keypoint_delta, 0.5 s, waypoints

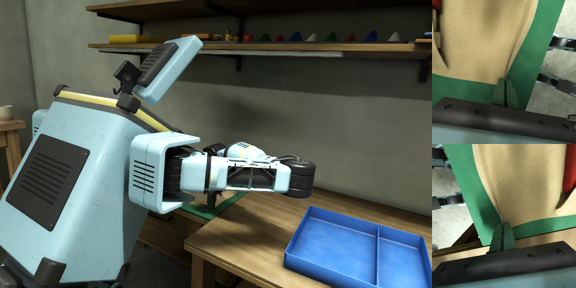R 9 500 935, -1 100 6, 54 -4 84, 2. L -192 499 1073, 6 100 1, -58 4 -81, 2. Base. Camera 513, 1 27 96, 100 -5 0

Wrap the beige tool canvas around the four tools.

R504482505501500505496501498 L503483508500499493505499501 B500500500
